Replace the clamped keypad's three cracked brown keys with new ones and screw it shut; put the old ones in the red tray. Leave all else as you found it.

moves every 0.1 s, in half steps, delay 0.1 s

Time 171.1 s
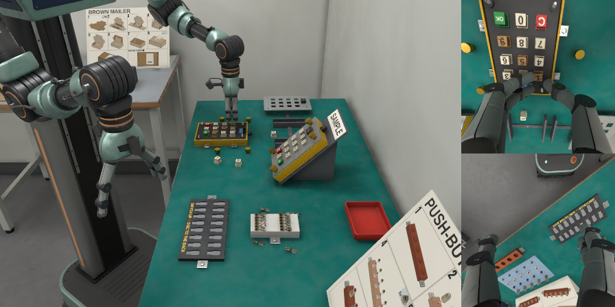C532 R442616409500600500561500580126t500425646i512574647m488574647e382583456 L492650554500600500505500600010t500515643i512488645m488488645e437570607

hold
L498500500
hold
L498500498
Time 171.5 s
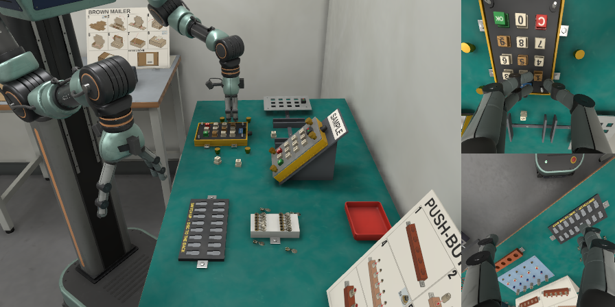C532 R442616409500600500561500580126t500425646i512574647m488574647e382583456 L492650554500600500505500600017t500517645i512484646m488484646e437570607

hold
hold
L498498500
L498504500
L498518502
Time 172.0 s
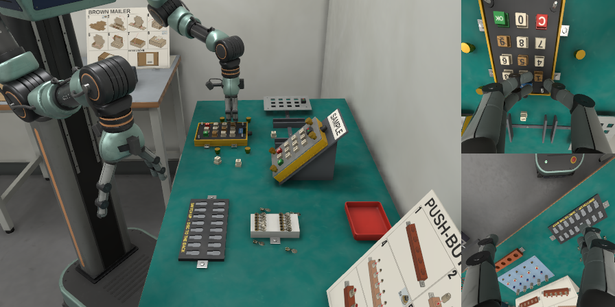C532 R442616409500600500561500580126t500425646i512574647m488574647e382583456 L492650554500600500505500600017t500518645i512484646m488484646e437571607

L498522500
L498518500
L498512500
L498508500
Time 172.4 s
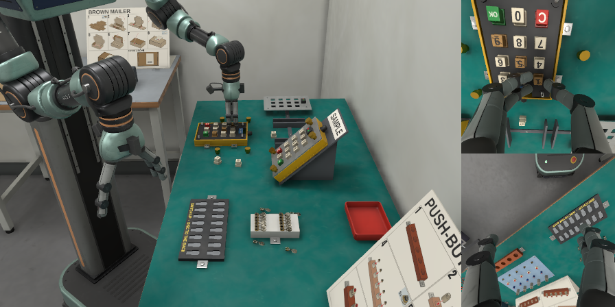C532 R442616409500600500561500580126t500425646i512574647m488574647e382583456 L492655554500600500505500600017t500518645i512484646m488483646e435573604

L498506500
L498506500
hold
Li500498501m500498501
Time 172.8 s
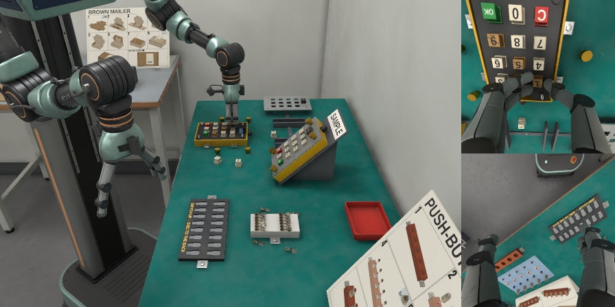C532 R442616409500600500561500580126t500425646i512574647m488574647e382583456 L492656554500600500505500600015t500518645i512485646m488485646e435573604

L498502498i500497501
Lm500497501
hold
Lt500495500i500503501m500503501
hold
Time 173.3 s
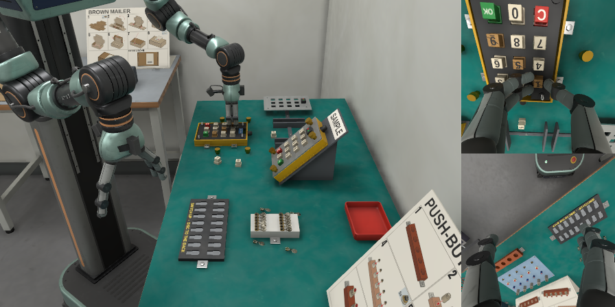C532 R442616409500600500561500580126t500425646i512574647m488574647e382583456 L492656554500600500505500600015t500518645i512485646m488485646e435573604

Lt500495500i500503501m500503501
Lt500499499i500499500m500500499
Lt500497498i500501499m500501499
hold
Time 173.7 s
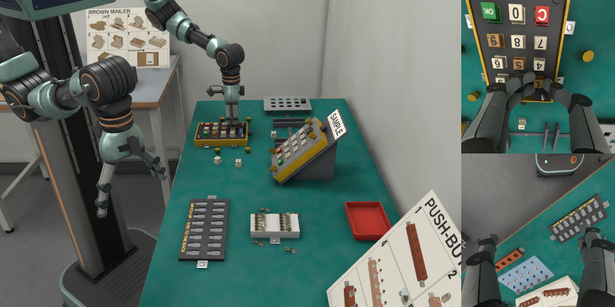C532 R442616409500600500561500580126t500425646i512574647m488574647e382583456 L492656554500600500505500600011t500515646i512488647m488488647e435573604

L498498500
L498496500
L498492500
L498486500
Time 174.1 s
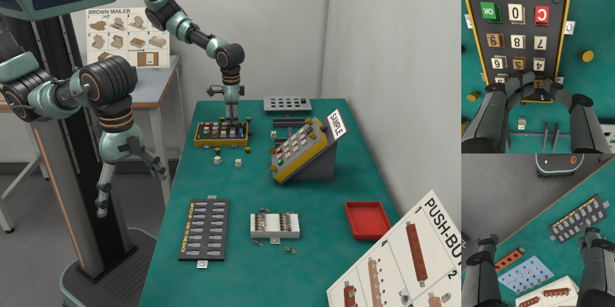C532 R442616409500600500561500579126t500425646i512574647m488574647e382583456 L492656554500600500505500600011t500515645i512487646m488487646e435573604

L496482501
L496480501
L498472500500498500500
L502460500500494502500
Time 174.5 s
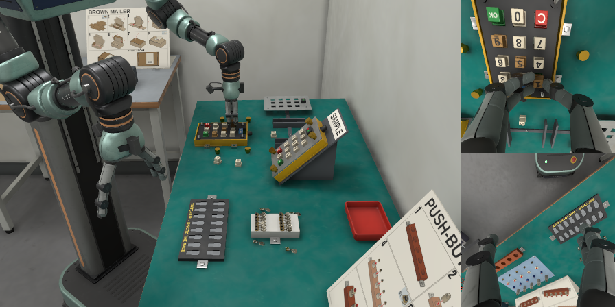C532 R442616409500600500561500580126t500425646i512574647m488574647e382583456 L492653554500600500505500600011t500515645i512487646m488487646e436572606

L512446497500484500500
L527436494500470500500
L541426491500456500500
L551418489500448500500
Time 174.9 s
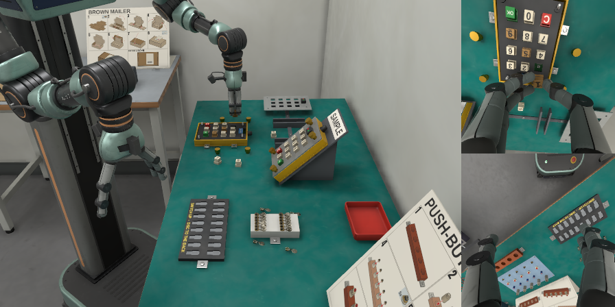C532 R442616409500600500561500580126t500425646i512574647m488574647e382583456 L495642553500600500492500600011t500515645i512487646m488487646e443567610

L557412487500442500500
L557412487500440500500
L553416490498444500500
L551418491498446500500
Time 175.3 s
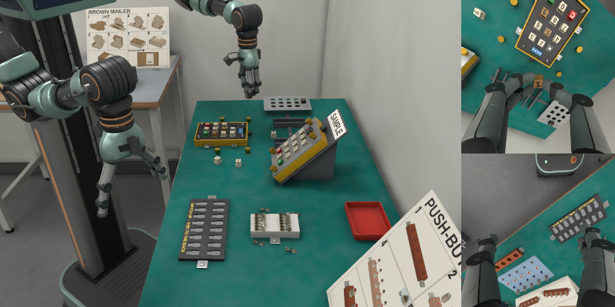C532 R442616409500600500561500580126t500425646i512574647m488574647e382583456 L508624551500600500452500588011t500515645i512487646m488487646e458558613

L545428490500452500500
L533444493500462500500
L520464496500476500500
L508482498
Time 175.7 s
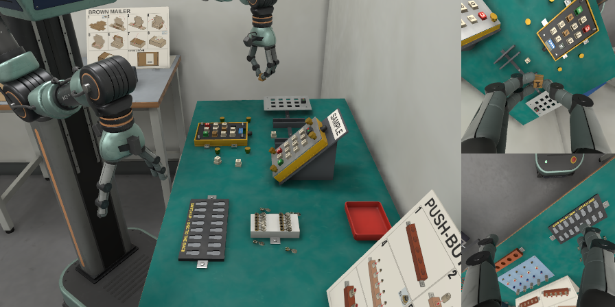C532 R442616409500600500561500580126t500425646i512574647m488574647e382583456 L518609549500600500425500566011t500515645i512487646m488487646e469551612

hold
L496498501500500500500
hold
B503500496
B511501486
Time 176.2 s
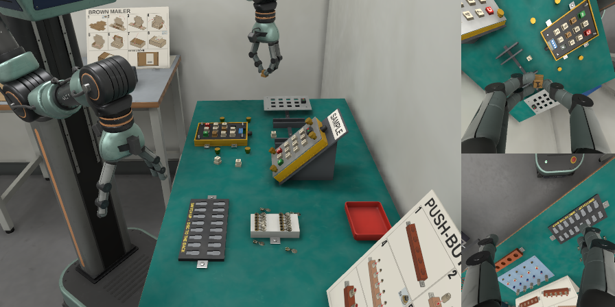C532 R442616409500600500561500580126t500425646i512574647m488574647e382583456 L519607549499600500422500562011t500515645i512487646m488487646e470551611

B522502471
B534502456
B544501444
B551501435
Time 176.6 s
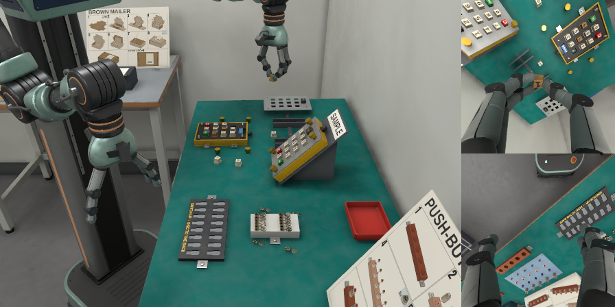C532 R439615401500600499567500574126t500425646i512574647m488574647e384583451 L527607534500600499427501568011t500515645i512487646m488487646e484551599

B554502430
B554502430
B552501431
B547501438
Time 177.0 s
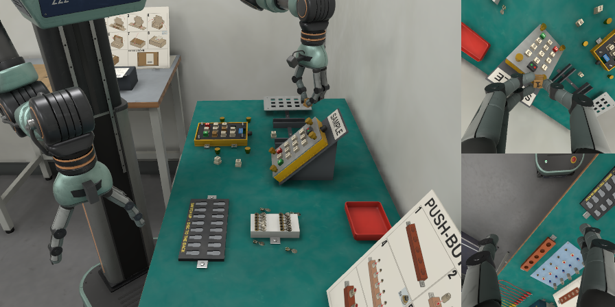C532 R432616375500600500581500559126t500425646i512574647m488574647e388583437 L546608487499600500443499582011t500515645i512487646m488487646e516551561

L493494506500500498500 B541501446
B531501458
B519501474
B508501490
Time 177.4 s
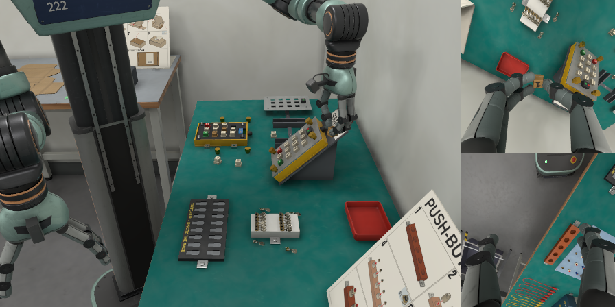C532 R422617357500600500589500545126t500425646i512574647m488574647e387583426 L552608449500600500457499590011t500515645i512487646m488487646e535551528

hold
hold
hold
hold
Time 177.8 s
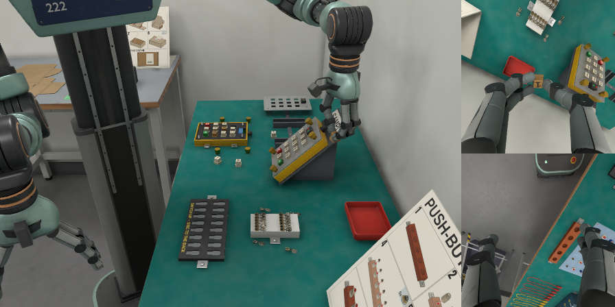C532 R420616357500600500590500544126t500425646i512574647m488574647e388583425 L551607446500600500458500591011t500515645i512487646m488487646e537550524

hold
hold
hold
hold
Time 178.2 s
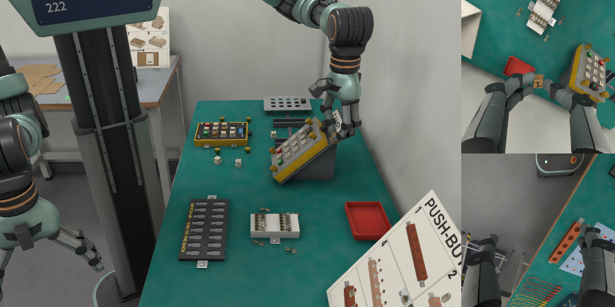C532 R420616356500600500590500544126t500425646i512574647m488574647e388583424 L552608445500600500458500591011t500515645i512487646m488487646e536551524

L505512497500486500500
L515532484500472500500
L524550470500458500500
L531562464500448498500
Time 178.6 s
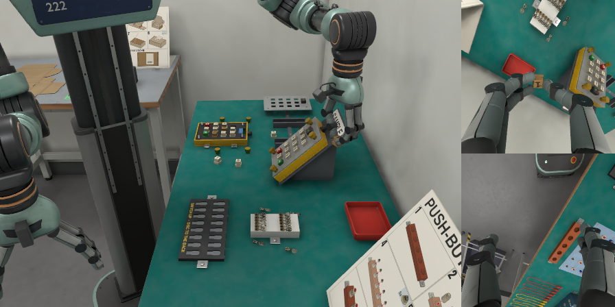C532 R420616356500600500590500544126t500425646i512574647m488574647e388583424 L554612443499600500446500584011t500515645i512487646m488487646e531560518

L536572461500438498500
L539576463500436498500
L538578461500434498500
L538576461500434498500
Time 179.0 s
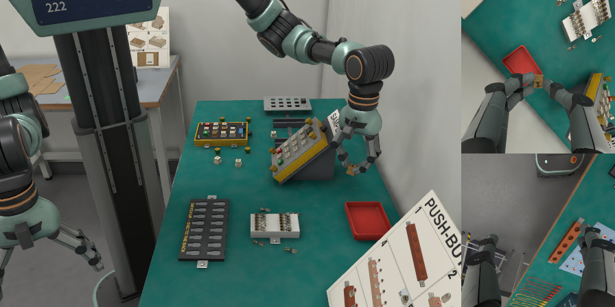C532 R420616356500600500590500544126t500425646i512574647m488574647e388583425 L562627436499600500418499557011t500515645i512487646m488487646e525569506

L535570466500440498500
L532560470500448498500
L525546476499460496500
L517530484499472496500
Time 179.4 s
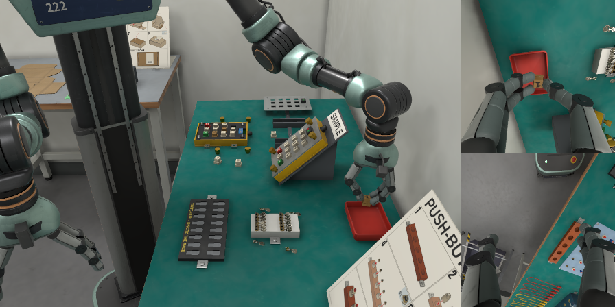C532 R420616356500600500590500544126t500425646i512574647m488574647e388583425 L570642428498600500401498515011t500515645i512487646m488487646e521573490

L507514494500484498500
hold
L498498500500500498500
R498498500
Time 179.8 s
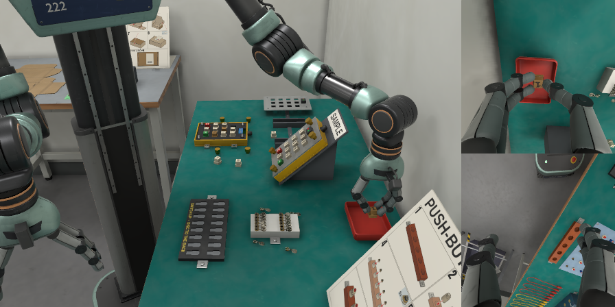C532 R420616356500600500590500544126t500425646i512574647m488574647e388583425 L572647426500600500400500502011t500515645i512487646m488487646e521572485

hold
hold
hold
L502520502500502500500
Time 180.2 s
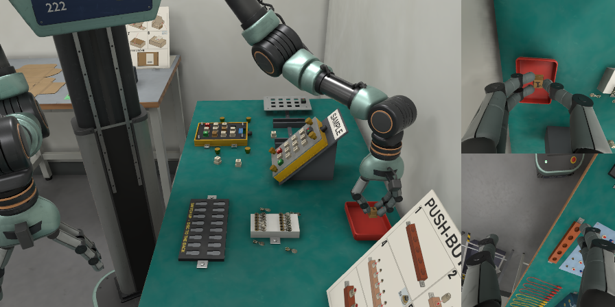C532 R420616356500600500590500544126t500425646i512574647m488574647e388583425 L572647425500600500400500502011t500515645i512487646m488487646e521572485

L506542501500504500500
L502548500
L500542500500502498500
L498528500
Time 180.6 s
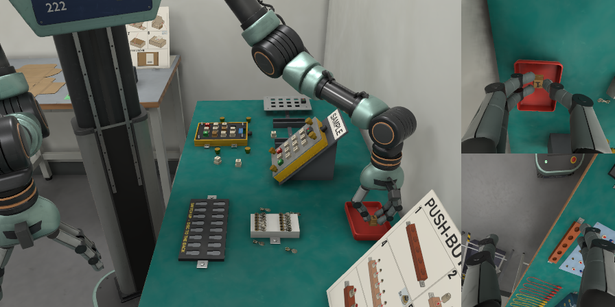C532 R420616356500600500590500544126t500425646i512574647m488574647e388583424 L573655425500600500400500504011t500515645i512487646m488487646e521571480

L497514503
L498504502
L498502502
hold
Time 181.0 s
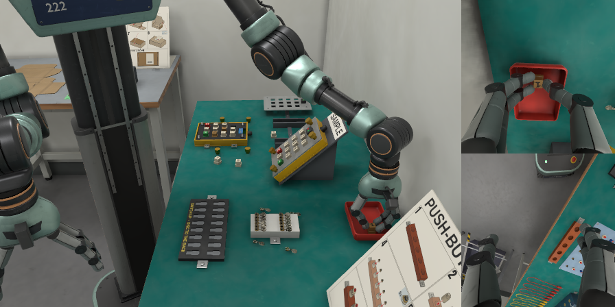C532 R420616356500600500590500544126t500425646i512574647m488574647e388583425 L573659425500600500400500504011t500515645i512487646m488487646e520571478

hold
hold
Lt500499500
Lt500501500i500501500m500501500
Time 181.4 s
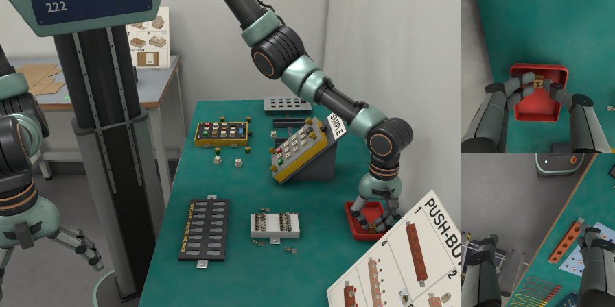C532 R420616356500600500590500544126t500425646i512574647m488574647e388583425 L574660425500600500400500504011t500515645i512487646m488487646e521571477

Lt500502500i500498500m500498500
Lt500502500i500497500m500497500
hold
Li500498500m500497500
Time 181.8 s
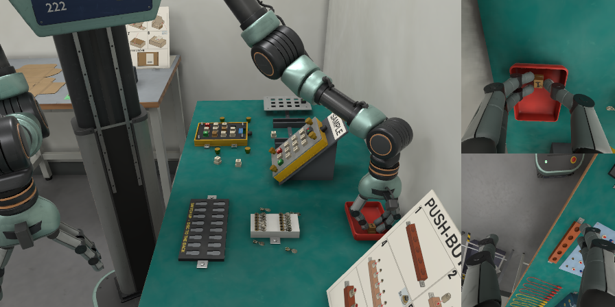C532 R420616356500600500590500544126t500425646i512574647m488574647e388583425 L574660425500600500400500504015t500517645i512485646m488485646e520571477

L498496500t500501500i500498500
L498492500
L496488501
L497484503
L498472502
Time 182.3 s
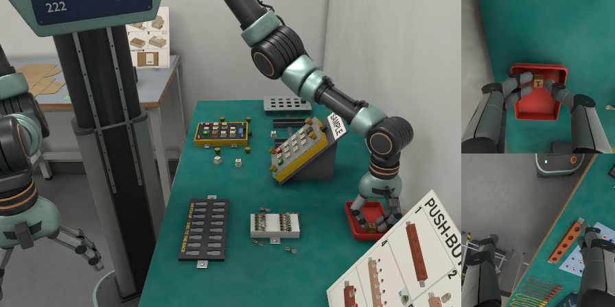C532 R420616356500600500590500544126t500425646i512574647m488574647e388583425 L573659425500600500400500504018t500518645i512483646m488483646e520571478

L498456500
L490450502500498502500
L478456503500494502500
L458468505500490500500
